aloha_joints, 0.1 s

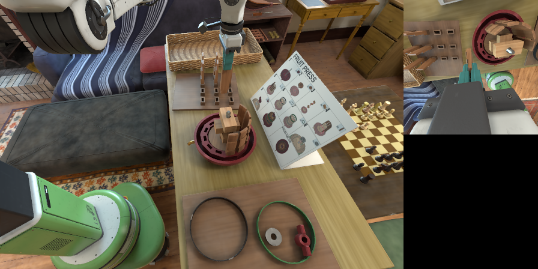R joints -54 83 88 111 -84 -94 -32, 736 -14 305, 0 0 -100, -42 -91 -1, 8. Torso joints 551. Base. Camera 330 -452 705, 32 48 -82, 82 -57 -1
[-0.936, 1.449, 1.537, 1.935, -1.464, -1.648, -0.554, 0.08, 0.551, 0.000, 0.000, 0.000]

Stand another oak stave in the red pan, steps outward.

[-0.824, 1.478, 1.510, 1.940, -1.500, -1.662, -0.340, 0.00, 0.551, 0.000, 0.000, 0.000]
